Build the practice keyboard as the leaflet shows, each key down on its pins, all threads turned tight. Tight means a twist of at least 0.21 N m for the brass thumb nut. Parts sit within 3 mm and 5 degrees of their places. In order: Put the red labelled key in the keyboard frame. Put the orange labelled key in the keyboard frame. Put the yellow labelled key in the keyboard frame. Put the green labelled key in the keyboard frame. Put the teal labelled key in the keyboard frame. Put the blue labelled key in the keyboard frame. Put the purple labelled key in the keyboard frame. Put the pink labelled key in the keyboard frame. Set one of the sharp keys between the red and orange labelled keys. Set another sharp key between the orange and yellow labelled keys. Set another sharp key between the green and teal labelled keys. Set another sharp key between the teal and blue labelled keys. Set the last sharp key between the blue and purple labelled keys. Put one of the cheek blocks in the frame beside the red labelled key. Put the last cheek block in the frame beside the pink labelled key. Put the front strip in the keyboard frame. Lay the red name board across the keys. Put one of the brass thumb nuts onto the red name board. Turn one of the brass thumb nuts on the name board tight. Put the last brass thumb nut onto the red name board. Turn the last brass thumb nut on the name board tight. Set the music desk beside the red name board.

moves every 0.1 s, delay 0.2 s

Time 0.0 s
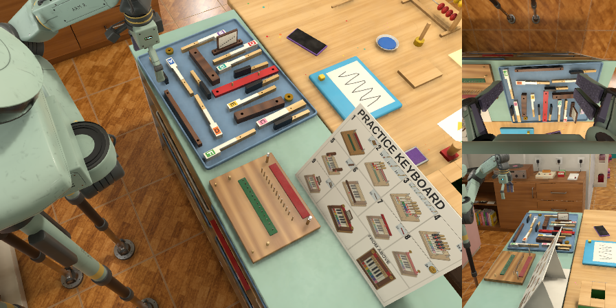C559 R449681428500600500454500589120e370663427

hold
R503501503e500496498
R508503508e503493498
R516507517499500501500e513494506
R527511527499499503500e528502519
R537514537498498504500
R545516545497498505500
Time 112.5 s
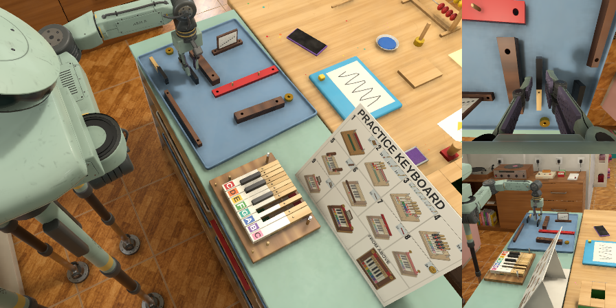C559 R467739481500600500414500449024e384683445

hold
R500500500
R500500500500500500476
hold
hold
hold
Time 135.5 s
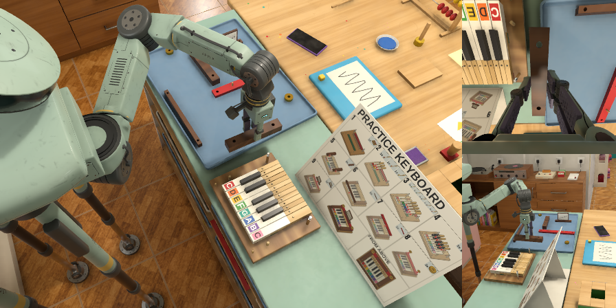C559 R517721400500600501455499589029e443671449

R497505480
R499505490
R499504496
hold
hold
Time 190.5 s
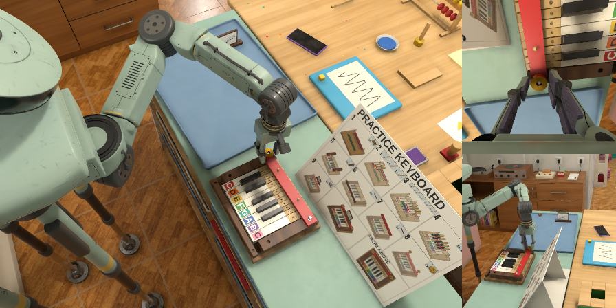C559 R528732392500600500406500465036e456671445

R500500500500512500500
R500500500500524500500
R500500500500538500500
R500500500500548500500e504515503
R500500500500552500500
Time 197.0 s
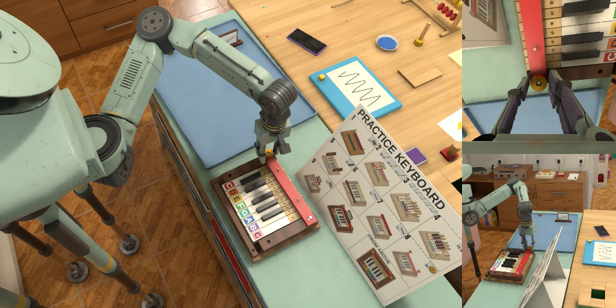C559 R528732392500600500406500466036e455668444

R500500500500549500500e503514504
R500500500500553500500
R500500500500553500500
R500500500500553501500e505516503
R500500500500553501500
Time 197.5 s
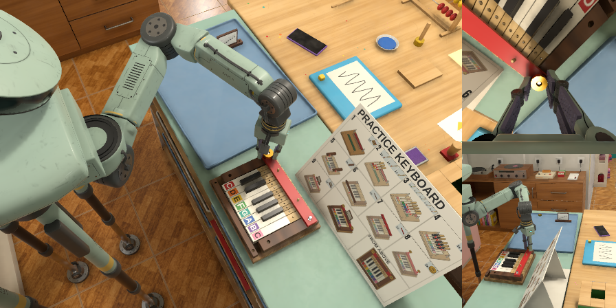C559 R528732392500600501411500545028e456674446

R500500500500552500500e503513502
R500500500500551500500
R500500500500538500500
R500500500500525500500
R500500500500519500500e500500500
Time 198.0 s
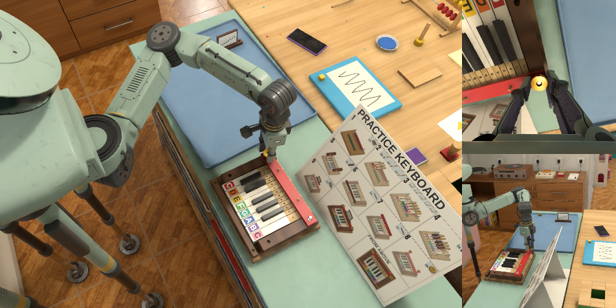C559 R528732392500600500486500599028e458683447

R500500500500517500500
R500500500500517500500
R500500500500520500500
R500500500500533500500
R500500500500546500500e501499499
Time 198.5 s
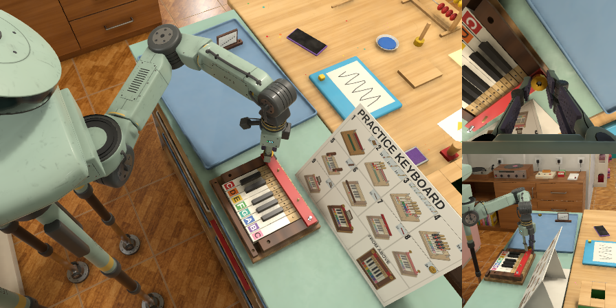C559 R528732392500600500522500598028e459685448

R500500500500552500500e499493499
R501500500500553500500e501498499
R501500500500554500500
R500500500500552500500e500497499
R500500500500552500500e499493499
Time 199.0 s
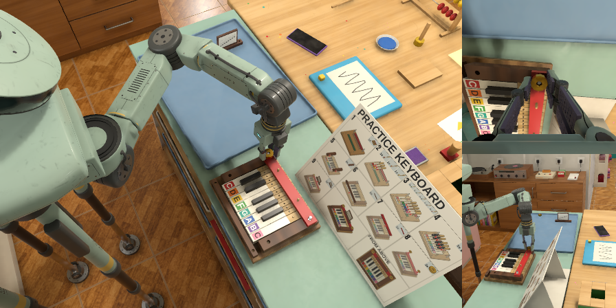C559 R528732392500600500589500545028e459686448

R500500499500553500500
R501500499500553500500e502504500
R500500499500552500500e499492499
R500500499500553500500e500495499
R500500499500553500500
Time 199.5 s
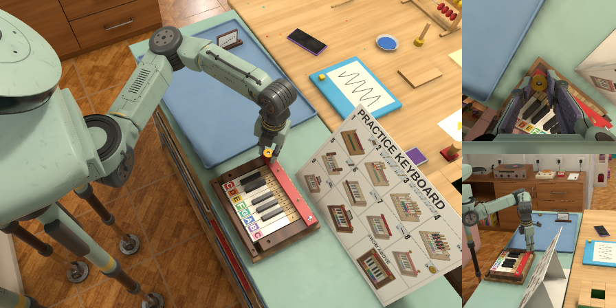C559 R528733392500600500586500449028e459687448

R500500499500553500500e503500498
R500500499500551500500e499493499
R500500499500538500500
R500500499500525500500e502501499
R500500499500519500500
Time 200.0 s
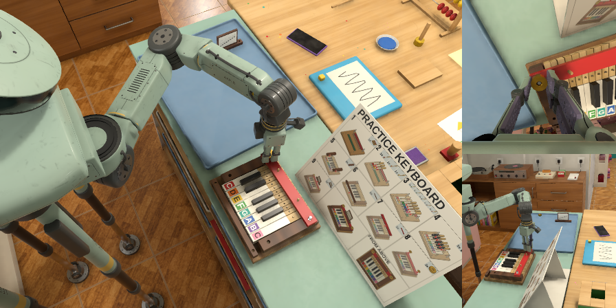C559 R528733392500600500509500400028e459686448

R500500499500518500500
R500500499500518500500
R500500499500516500500
R500500499500509500500
hold
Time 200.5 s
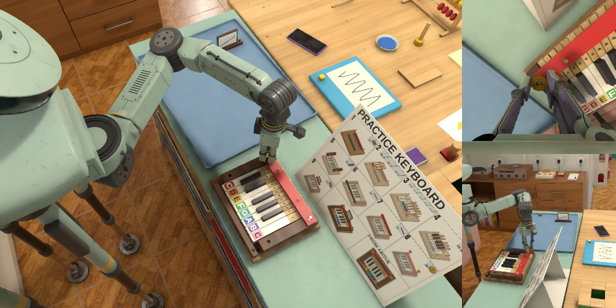C559 R529733392500600500472500404028e459688448

hold
R500500499500489500510e498493500
R500500499500475500508
R500500499500460500500
R500499500501449500500e497487499
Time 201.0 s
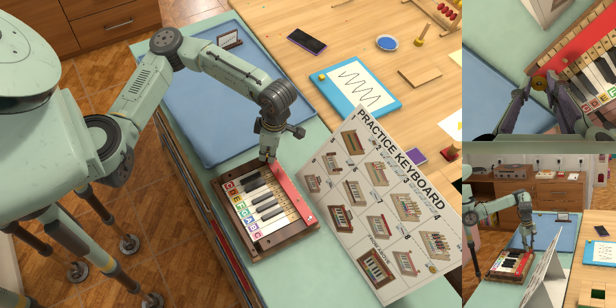C559 R529733392500600500478500402029e459688448

R500500501500444500500e496483498
R500500500500444500500
R500500500500444500500e496485498
R500500500500443500500
R499499500500443500500e496483497
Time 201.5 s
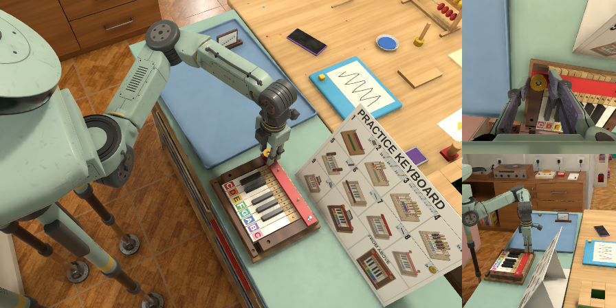C559 R529733391500600500567500426036e458681447

R500499500500444500500e496481496
R500500500500444500500
R500500500500444499500e498493498
R500500500500445499500e499499500
R500500500500443500500
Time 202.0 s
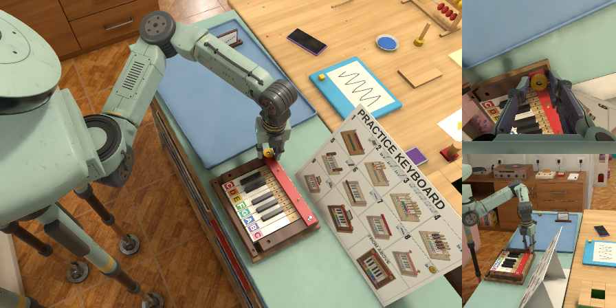C559 R529733392500600501597500524036e456672445

R500500500500444500500e501503501
R500500500500443500500
R500501500499444500500e499502501
R500500500500443500500e499499500
R500500500500444500500e500501500
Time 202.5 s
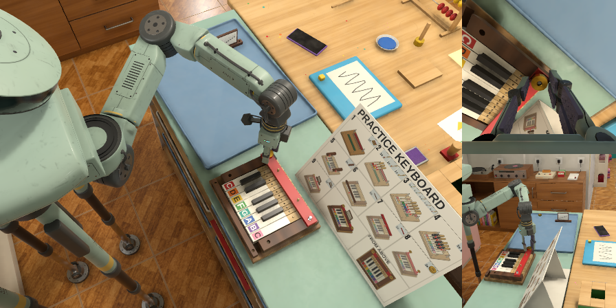C559 R529733392500600500527500596036e456672445

R500500500500444500500e500503501
R500500500500445500500
R500500500500443500500e501501500
R500500500500443500500
R500500500500444500500e499496499
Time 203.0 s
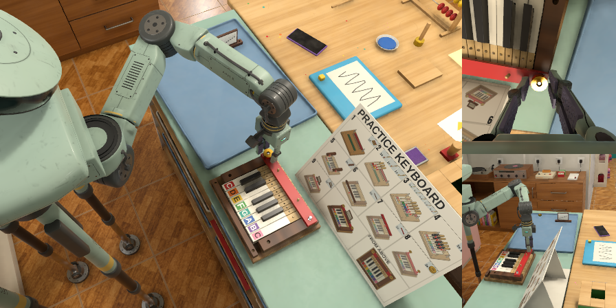C559 R528733392499600500429500571036e456672445

R500499500501444500500e501501500
R500500500501447500500
R500501500500466499500
R500500500
R500499501500499500500
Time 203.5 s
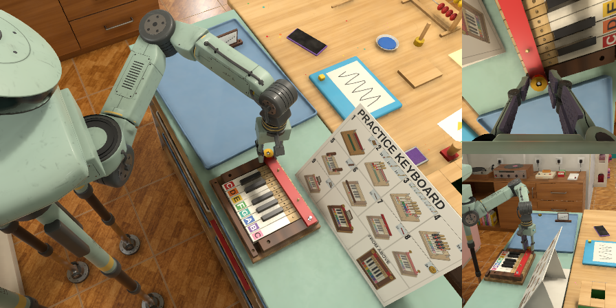C559 R528733391499600500402500479036e456671445

hold
R500500500500502500464
R500500500500512500500
R500500500500524500500
R500501500500538500500e503512503
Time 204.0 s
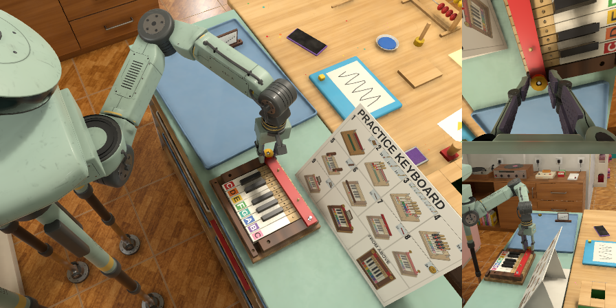C559 R528732392500600500403500478034e456670445

R500501499500549500500
R500501499500554501500e505516503
R500501499500554501500
R500501500500554500500e502515503
R500501500500553500500
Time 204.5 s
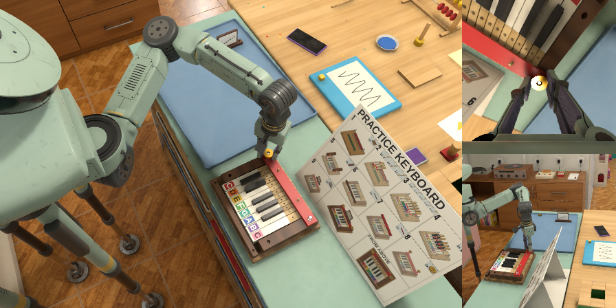C559 R529732392500600501417500556028e457677446

R500501500500540501500
R500501500500525501500
R500501500500519500500e501503500
R500501500500518500500
R500501500500518500500
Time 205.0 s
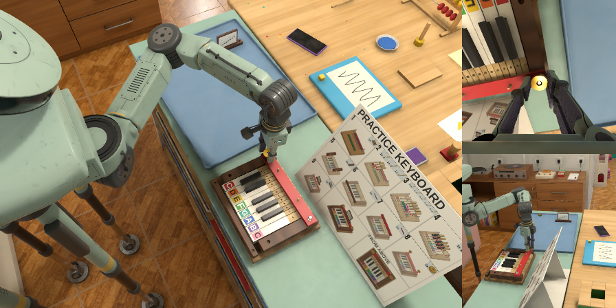C559 R529733392500600500477500597028e459684447

R500501500500520500500
R500501500500533500500e502505500
R500501500500547500500e500504501
R500501500500553500500e498495500
R500501500500554500500
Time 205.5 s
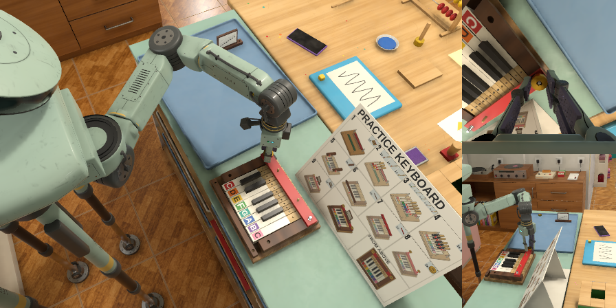C559 R529733392500600500527500596028e459686447

R500501500500555500500e502506500
R500501500500555500500e500500500
R500501500500554500500e499493499
R501501500500554500500
R501501500500555500500e503509500
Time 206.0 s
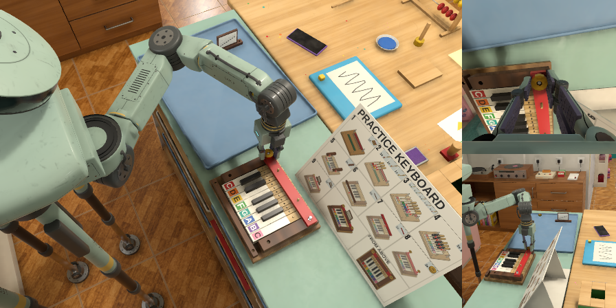C559 R528733392500600500596500527028e459687448

R501501500500555500500e500495499
R501501500500555500500e499493499
R501501500500553500500
R501501500500540500500e504507499
R500501500500485500500
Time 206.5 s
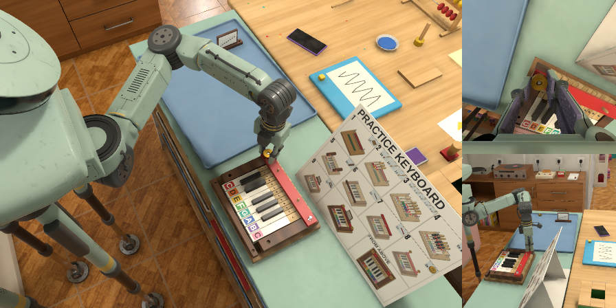C559 R528733392500600500573500432028e459686448

hold
hold
hold
hold
R500501500500506500500
R500501500500512500500
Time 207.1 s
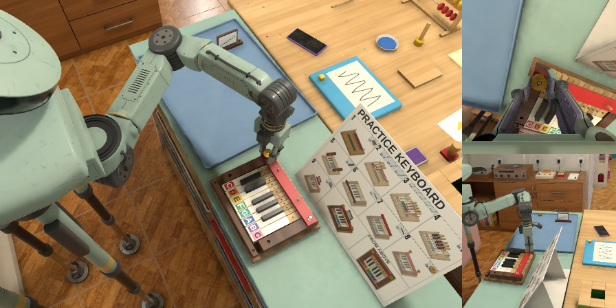C559 R528733392500600500576500435028e459687448

R500501500500515500500e500501500
R500501500500515500500
R500501500500510500500
hold
hold
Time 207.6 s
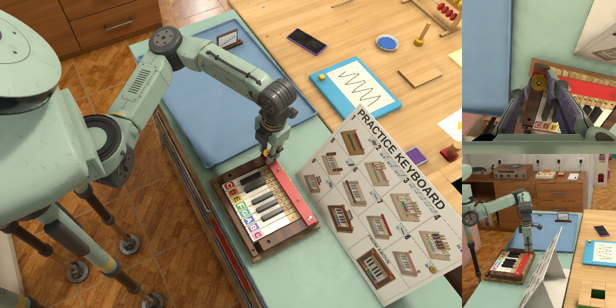C559 R528733392500600500562500422028e459687448

R500501500500501500510
R500501500500501500508
hold
hold
R500499500
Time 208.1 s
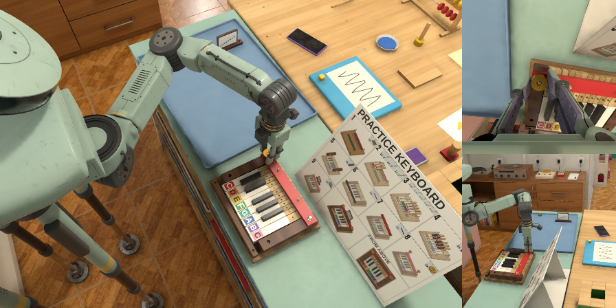C559 R528733392500600500560500420033e459688448

hold
hold
hold
R500494500
R500487500500500500506
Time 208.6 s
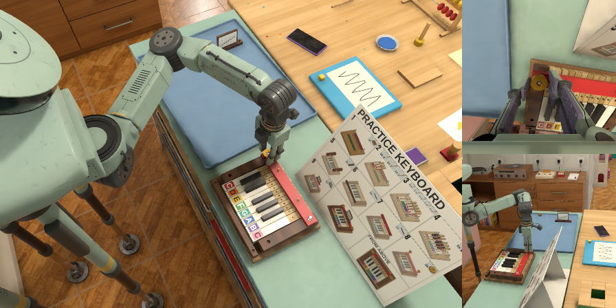C559 R528733392500600500559500420036e459688448

R498482502e496481498
R495480507e486472500
R487483520500498500500e475480505
R478489532500496500500e464495511
R470496541500493500500e454504514
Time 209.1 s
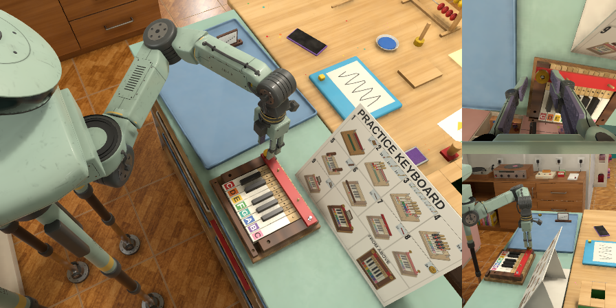C559 R527725394500600500560500420042e457680447

R467499546500489500500e446496510
R465500550500484501500e440487505
R465500549500482501500e444493502
R466501549500480500500e448501500
R465501550500478500500e450502497
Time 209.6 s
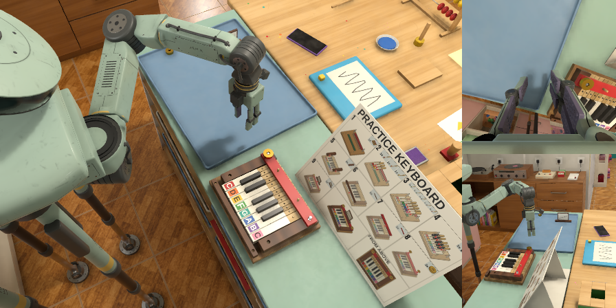C559 R510723418500600500575500434042e430677453

R465500549500479501500e455503495
R465500549500479501500e460503493
R465500550500478501500e462504492
R464500550501478501500e467503491
R465500549501479500500e470501490
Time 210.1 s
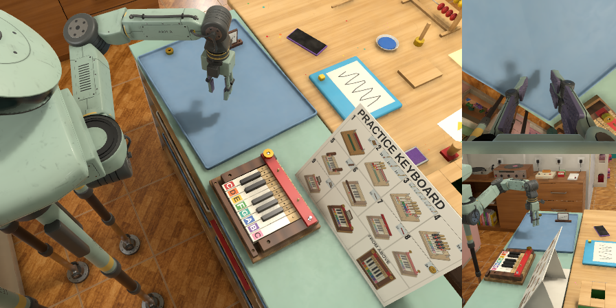C559 R491723445500600499595499469042e404679451

R465500550501478500500e474500490
R464500550500478501500e478500491
R465501549500479501500e482501492
R465501551501479500500e487501494
R465502550501479500500e490501495
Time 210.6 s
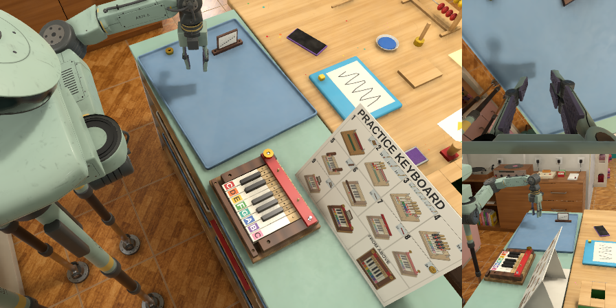C559 R471723472500600499600500509042e388680446

R465504549501481501500e493503497
R465508549501485501500e498503500
R469514545501490500500e499506501
R473519539501493500500e501510503
R482524527e501512503
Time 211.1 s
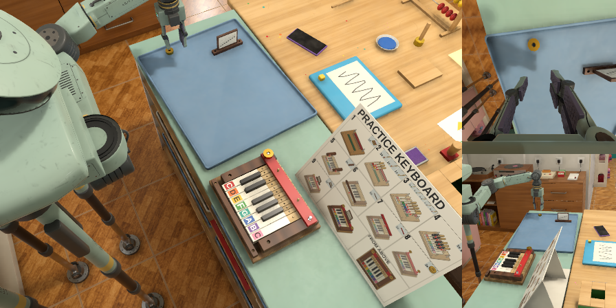C559 R452726499500600499591500542042e383681444

R490526516
R497520507
R500513502
R501506500
hold
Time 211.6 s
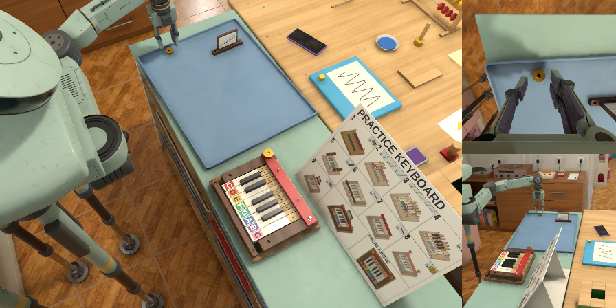C559 R445737510500600499589500546042e383688445

hold
hold
R500504500
R500509500
R500514500
R500516500
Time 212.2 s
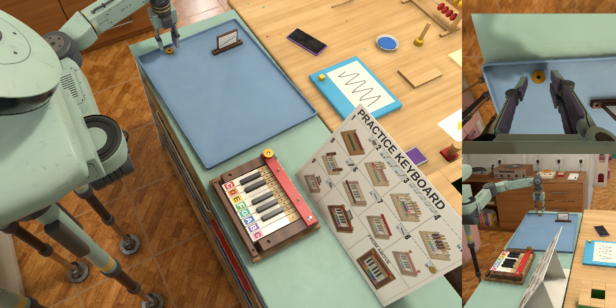C559 R445739510500600500589500546042e383689445

R500513500
R500508500
R500504500
hold
hold
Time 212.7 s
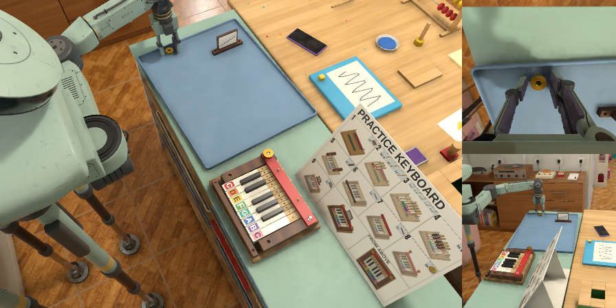C559 R445746510500600500589500546042e382693445

R500499500500500500460
R500499500500500500460
R500500500500500500460
R500500500500500500462
hold
hold
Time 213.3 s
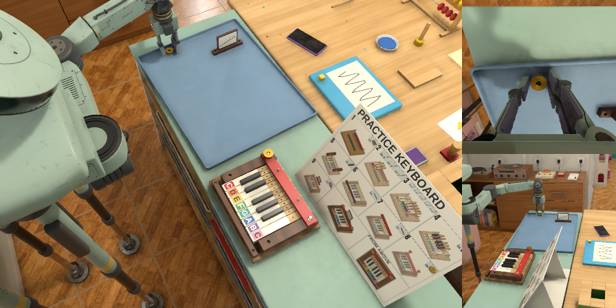C559 R445746510500600500589500546031e382693445

hold
hold
hold
hold
R500493499e500492499
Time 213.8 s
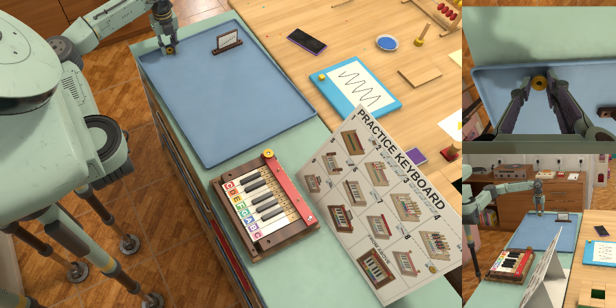C559 R445746510500600500589500546028e382693445

R501485498
R505473492500499500500
R511465485500498500500
R519465472500495500500e500480497
R526472460500492501500e499481496
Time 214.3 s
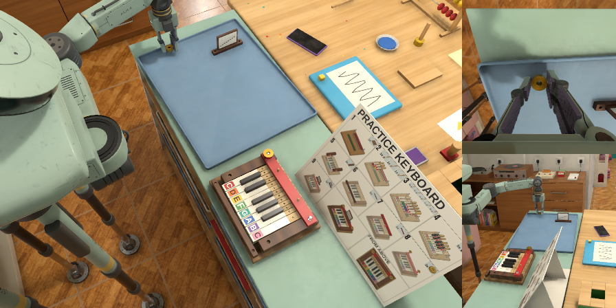C559 R446739508500600500589500546028e382689445

R530481453499487500500e500485497
R533488449499483500500e502488498
R534493448499477500500e505487499
R534498449499473500500e509488501
R535500447499470499500e512487502
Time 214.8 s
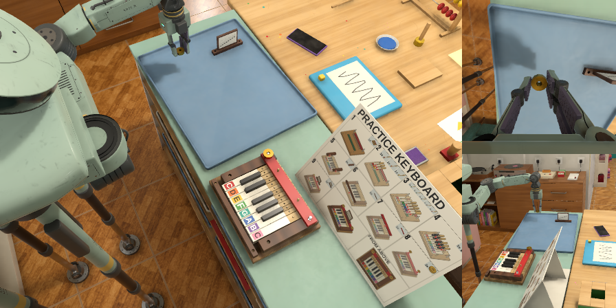C559 R460726487500600501578500563028e382680443

R534500449499470499500e515484502
R535499448499469499500e519480502
R536500447499468499500e524484505
R535500448499468499500e528496510
R534500448499468499500e533505513
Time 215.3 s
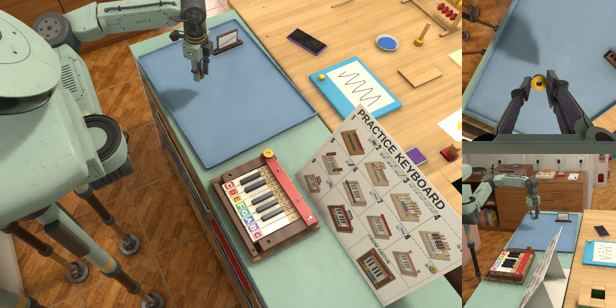C559 R478725459500600501534499594028e389671443

R534500448499468500500e538502512
R535500448499469500500e543500510
R536500447499468499500e547499508
R535500448500468499500e551504507
R533500450500469499500e552498501
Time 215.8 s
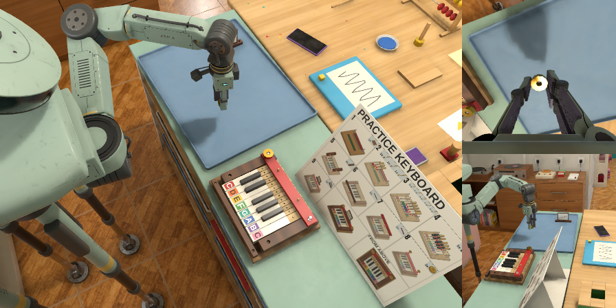C559 R497725430499600500476500597028e409669449

R534500449499468499500e555500498
R535500448499468500500e559503495
R534500449500469500500e560504490
R534500448500468499500e559503485
R534500448500468499500e556502481
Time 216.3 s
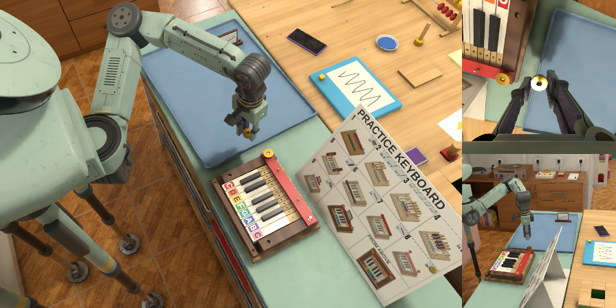C559 R515725402499600500425499567028e439669449

R534500448499469499500e554498475
R535500448500471499500e554504472
R535500448500475499500e552505468
R534501449500480499500e546500464
R532501452500485499500e540496461
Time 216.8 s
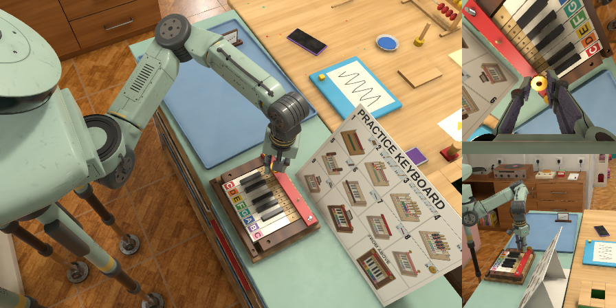C559 R534725373499600501401499515028e471670437

R531501454500489499500e535498462
R526503463499493499500e527501468
R520504471
R513505483
R508505491500500499500
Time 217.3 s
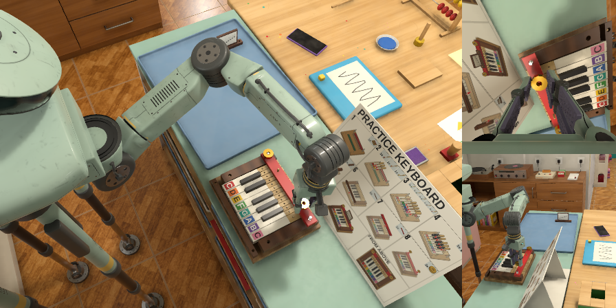C559 R550726348499600501401499489028e493670416

R503504497
hold
hold
hold
hold
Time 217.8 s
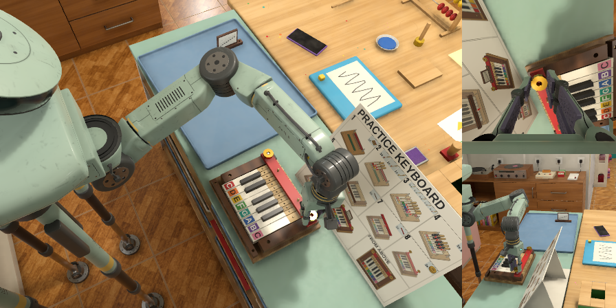C559 R554728342500600500401500488028e496671411

R500501500
R500503500
R500505500
R500505500
R500505500
R500504501
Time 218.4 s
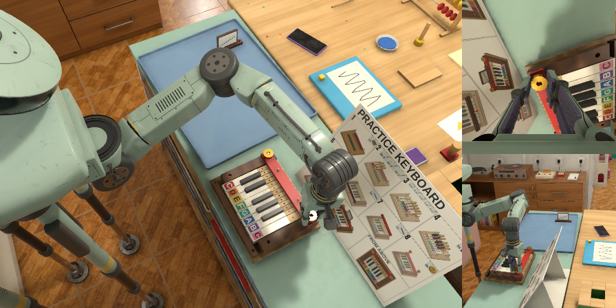C559 R554730342500600500401500488028e496672412

R500503501
R500501500
hold
hold
R500500500500511500500
R500501500500525500500e501504501
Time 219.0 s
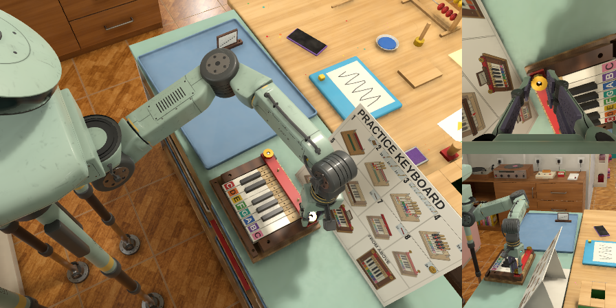C559 R554731343500600500401500488028e497673412

R500501500500538500500
R500501500500548500500e503510501
R500501500500553500500
R500501500500553500500e502511502
R501501500500554501500
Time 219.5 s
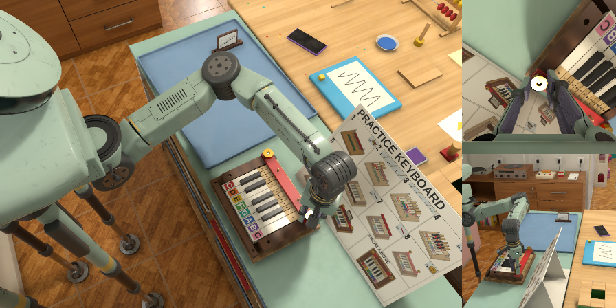C559 R554731342500600500413500549028e497676412

R501501500500555500500e502507500
R501501500500554500500
R501501500500554500500
R501501500500554500500e502508500
R501501500500552500500
